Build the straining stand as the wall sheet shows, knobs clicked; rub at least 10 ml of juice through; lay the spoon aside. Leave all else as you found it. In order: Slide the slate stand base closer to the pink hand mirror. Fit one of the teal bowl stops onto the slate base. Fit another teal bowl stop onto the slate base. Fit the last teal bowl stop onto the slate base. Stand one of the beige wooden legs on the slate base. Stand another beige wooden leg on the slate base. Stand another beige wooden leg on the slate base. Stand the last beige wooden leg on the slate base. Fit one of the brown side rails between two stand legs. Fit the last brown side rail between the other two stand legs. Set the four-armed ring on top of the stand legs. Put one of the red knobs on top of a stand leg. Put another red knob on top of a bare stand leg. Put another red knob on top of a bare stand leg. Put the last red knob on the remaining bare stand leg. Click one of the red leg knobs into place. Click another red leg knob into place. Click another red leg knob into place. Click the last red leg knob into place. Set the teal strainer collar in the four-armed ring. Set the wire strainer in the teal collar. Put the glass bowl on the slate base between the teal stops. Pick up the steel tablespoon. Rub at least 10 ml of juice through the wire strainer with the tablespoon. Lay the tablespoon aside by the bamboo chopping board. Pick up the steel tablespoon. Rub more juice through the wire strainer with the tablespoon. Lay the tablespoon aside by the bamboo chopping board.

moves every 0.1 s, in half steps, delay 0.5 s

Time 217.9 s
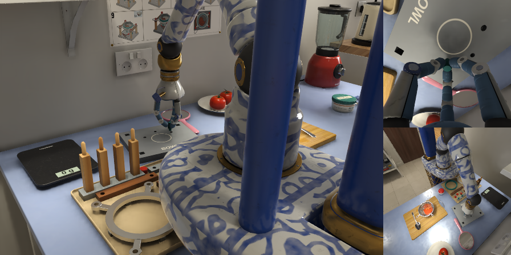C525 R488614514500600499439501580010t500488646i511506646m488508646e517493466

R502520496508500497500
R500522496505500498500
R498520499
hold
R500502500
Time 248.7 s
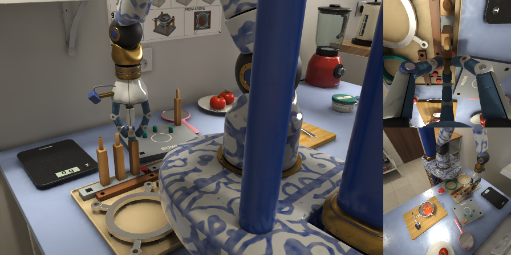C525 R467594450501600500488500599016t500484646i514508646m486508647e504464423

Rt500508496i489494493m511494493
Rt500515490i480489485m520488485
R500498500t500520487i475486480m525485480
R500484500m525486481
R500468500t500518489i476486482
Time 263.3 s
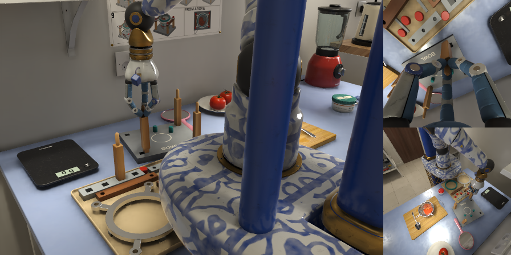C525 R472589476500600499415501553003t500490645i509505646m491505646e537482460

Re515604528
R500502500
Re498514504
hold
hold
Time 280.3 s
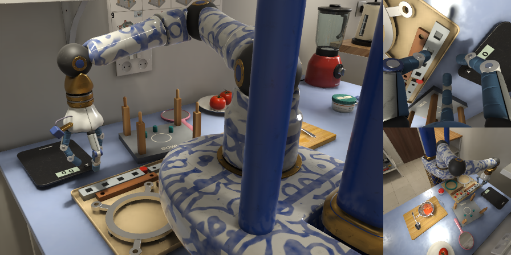C525 R440610441502600501438501578045t500460647i522513647m477513647e510528476

hold
hold
B498498500
B492491500
B483482500
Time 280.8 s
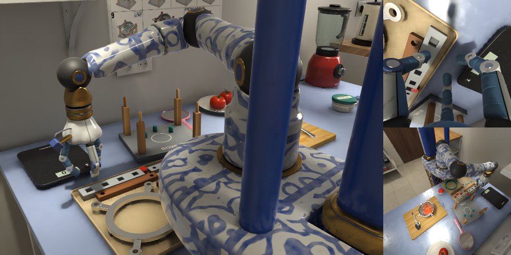C525 R439616441501600501438500578045t500460647i522513647m477513647e508532476

B476475500
B473472500
B474472500
B477475499
B483482499
B491491500
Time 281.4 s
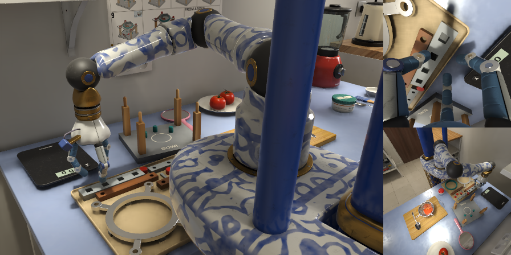C525 R446616441501600501438500578045t500460647i522513647m477513647e513532476

hold
hold
hold
hold
Ri493496500m507496500
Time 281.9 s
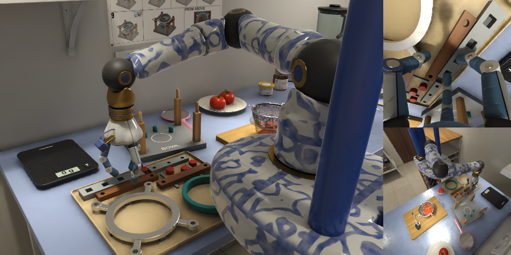C525 R464615440501600501438500578045t500460647i522513647m477513647e533532475

hold
Rm507496500
hold
hold
hold
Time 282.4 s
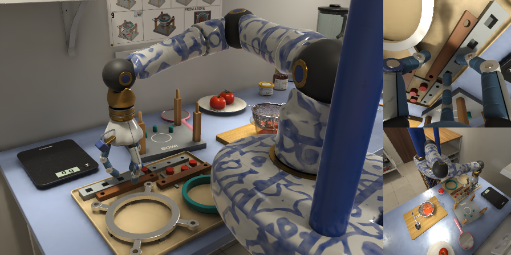C525 R464616440501600501438500578045t500460647i522513647m477513647e533532475

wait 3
R499504497490502493500
R499508493479502485500
R499512493474502480500
R500514496476504481500
R500518496486502488500
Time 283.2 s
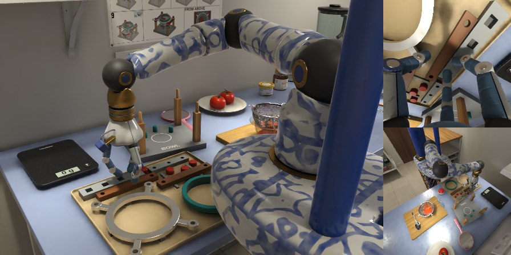C525 R464616440501600501438500578034t500461647i515509647m485509647e533532475

R502520496e495526497
R506514492498500499500e502514501
R510504489e506502501
R513504484
R513504484m498501501
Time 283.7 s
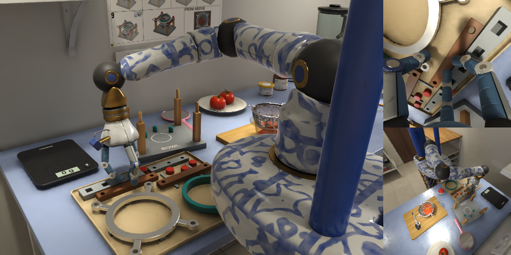C525 R464619438515597482442523578034t500461647i515509647m485509647e530537474

R513504484
R512502486500500500500i502500501m496501501
R508492493504500502500i504501502m495502502
R503480504506500505500m495503502
R502482514514500512500i500501500m500501500e517476506
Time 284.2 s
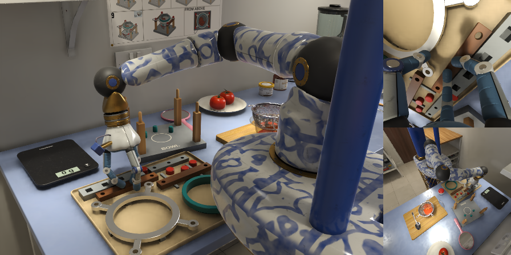C525 R466620435516597481442525577032t500461647i514509646m486508646e530540474

R501492521521500515500i498500499m502499499e517480506
R502496519523500516500m503499499
R501498516520500514500m502499499
R502500510509500509500
hold
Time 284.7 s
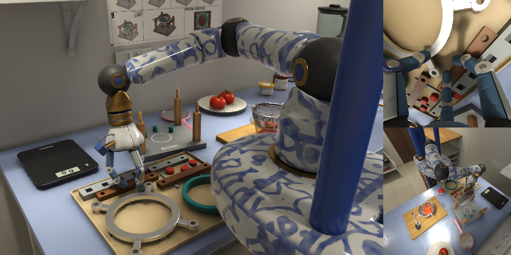C525 R468618434512598485441520578037t500461647i517509648m482510648e532537474

hold
hold
Rt500480500i506503499m494504499
Rt500485501i511507503m488507503
Rt500480499i513508504m487508504
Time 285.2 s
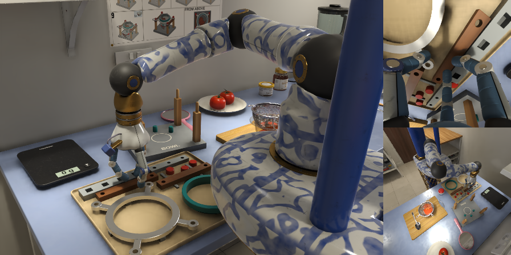C525 R468618438501600500440501580034t500461647i515509647m484509646e536532476

Rt500480497i513508503m487507503
Rt500480496i514508502m486508502
Rt500481495i514508502m486508502
Rt500483495i514508501m486508501
Rt500487496i514508500m486508500
Rt500490497i514508499m486508499
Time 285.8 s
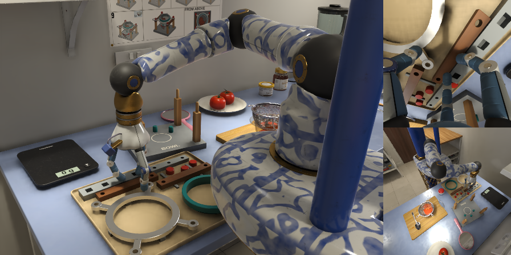C525 R468618438501600500440501580060t500443647i524514649m475515649e536532476

Rt500492497i514508498m486508498
Rt500492497i514508497m486508497
Rt500493497i512507497m489506497
R501500498t500494497i509505498m491505498
R505502485t500494497i507504499m494503499
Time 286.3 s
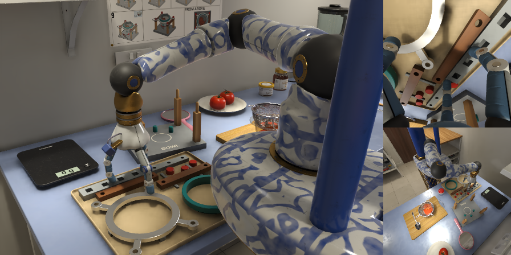C525 R468618438501600500440501580111t500413640i545526651m454526651e536532476

R511502470t500494497i506503499m495503499
R514502464t500494496i504502499m496503499
R512502468t500494495m497502499
R507502481t500494494
Rt500495495
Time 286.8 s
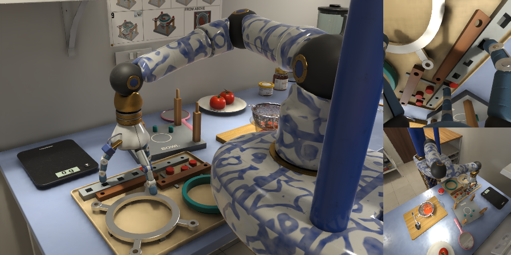C525 R468618438501600500440501580142t500401636i564538648m435537648e536532476

hold
Rt500499499
hold
R500506500
R500512500e496516498
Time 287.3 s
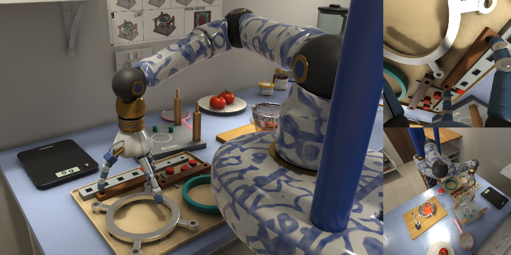C525 R471618430501600500440500580142t500391629i570541647m429541647e534532475

R500514500502500501500
R500514500
hold
R500502500
hold
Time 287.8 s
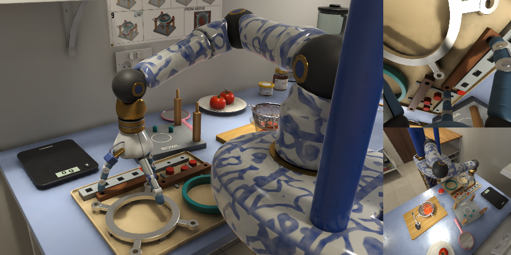C525 R471619430501600500440501580142t500388626i570541647m429541647e534532475

Ri501500499
Rm500499500
R504502493
R509502487
R512500486
R512500486i500499501m501497501
R513502484i500498501
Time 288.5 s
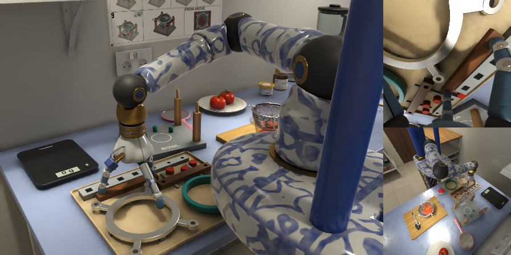C525 R471622430500600501440500580142t500388626i571541647m429541647e534534475

R512498486i499497502m501497501
R506482492i497495502
R499468502i496495503m502497502e504490500
R486474527i499500500m501500500
R475486550i500502499m500502500
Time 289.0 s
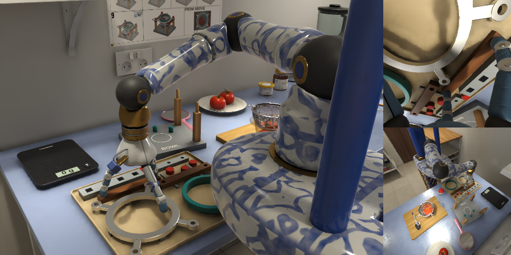C525 R473622427500600501440499580142t500388626i572542646m429541646e533534475

R469496556i501503498m499502499
R473500549e504504502
R486502529
R497502510i501501500
hold
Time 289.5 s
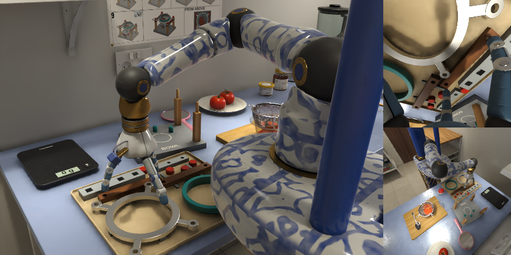C525 R472617430500600501440500580142t500388626i570538648m430539648e535532475

hold
Rt500504504i500500499m500500499
Rt500515513i493496503m509495503
Rt500517513i486492505m514492505
Rt500516511i486492504m514492504
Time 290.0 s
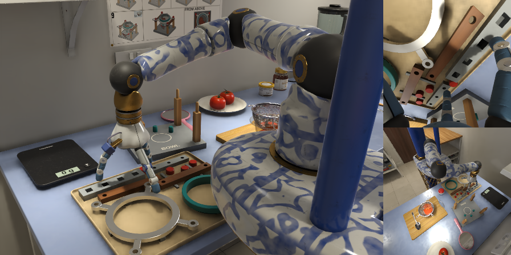C525 R468617438501600500440500580142t500388626i571541647m429540647e536532476

Rt500518510i486492503m514492503
Rt500519509i486492502m514492502
Rt500518508i486492502m514492502
Rt500515505i486492501m514492501
Rt500511503i486492500m514492500
Rt500508501i486492499m514492499
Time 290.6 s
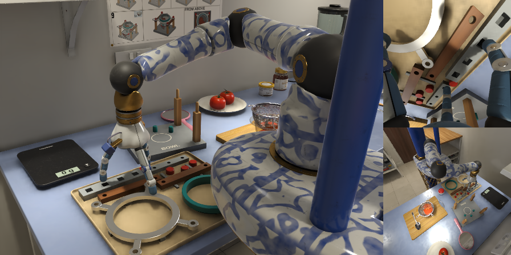C525 R468617438500600500440500580138t500406640i560534651m441534651e536532476

Rt500506500i486492498m514492498
Rt500507500i486492497m514492497
R499502502500502500500t500509500i487492497m513493497
R497512505500506500500t500509499i489494496m510495496
R495522509500510500500t500509499m507497497
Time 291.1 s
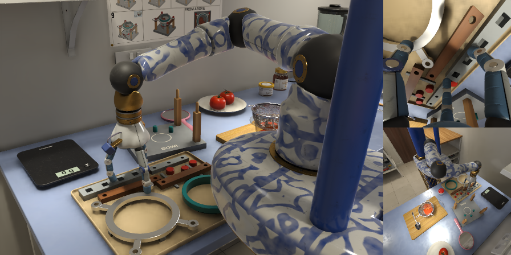C525 R468617438500600500440500580089t500432651i539523653m462522653e536532476

R496524507t500508499i496498498
R499524502t500511498i498499499
R502524496t500515498
R504520493t500516498
R505518494t500511500
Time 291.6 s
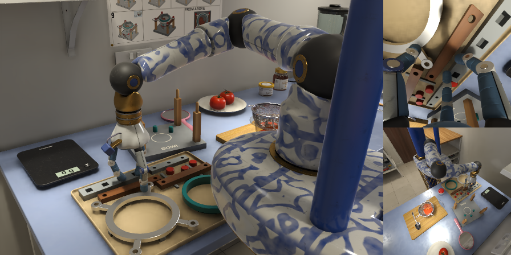C525 R468618439501600500441500581049t500444651i519511649m481511649e536532476

R504516493
R502508496e500506500
R500498500t500505500
R497488505
R495482509t500503500
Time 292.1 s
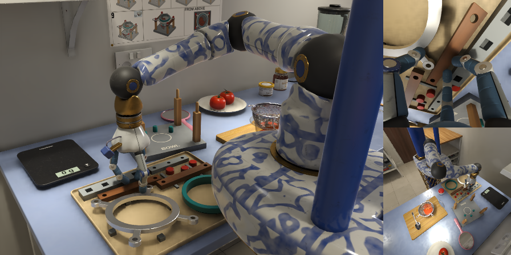C525 R468620438502600497443503582039t500452648i515509647m485509647e536534476

R497486505
hold
hold
hold
R496510507
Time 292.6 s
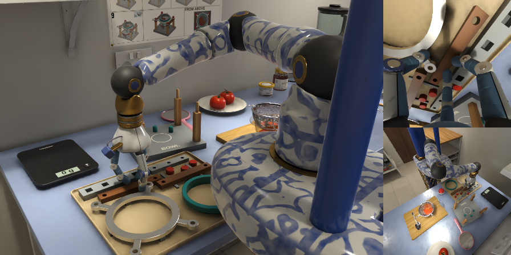C525 R469619437501600499443502582034t500460648i515509647m485509647e536533476

R492522512
R494524508
R499520502
R504510496
R506504492
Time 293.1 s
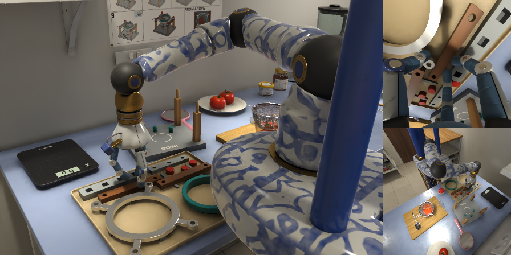C525 R468617438501600500444500583034t500460648i515509647m485509647e536532476

R507500490i501501500m500499499e502510501
R507498490m500498499e504508502
R504492493i502500500m500497498
R501484498i500499500m499496499
R498478504
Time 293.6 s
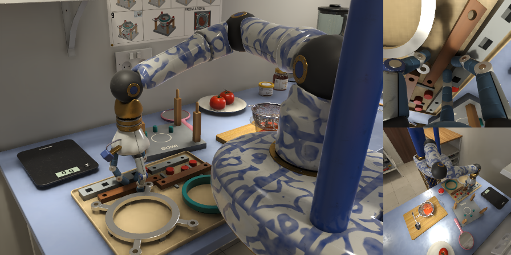C525 R468622439501600500444500583033t500460648i514508646m485509647e535534476

R497476505
R498484504m500501501
R499494502m501502501
Rm501502501
hold
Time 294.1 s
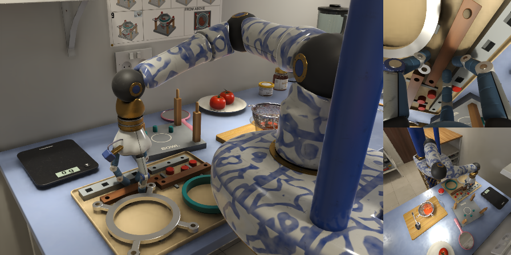C525 R469621438500600500444500583033t500460648i516509647m485508646e536534476

R498502499500498500500m500501500
R494514495500490500500
R488526492500484500500
R492530494
R499528497e494520499
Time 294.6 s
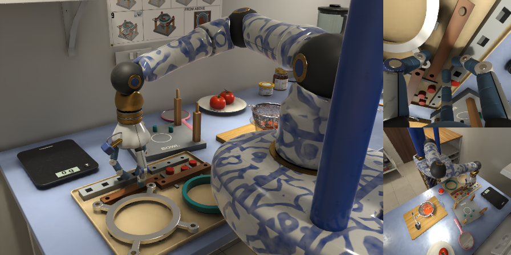C525 R468617439501600500444500583033t500460648i515508646m485508647e536532476

R500516500500500500500e500514500
R500506500e500504500
Re502500501
hold
Rt500516496i498499500m502499500
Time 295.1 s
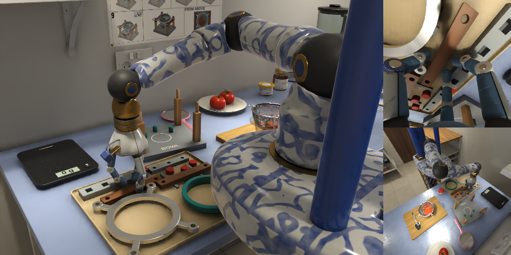C525 R467622437501600500437500578033t500460648i515508646m485509647e534534475

Rt500511501
hold
Rt500502502
Rm502498499
Ri498498500m503497499
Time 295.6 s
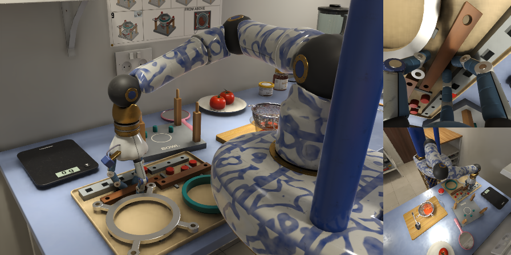C525 R467624437501600500437500578033t500461648i515508646m485509647e533536475

Ri498497499m504496498
Ri497496499
Rm503496498
hold
hold
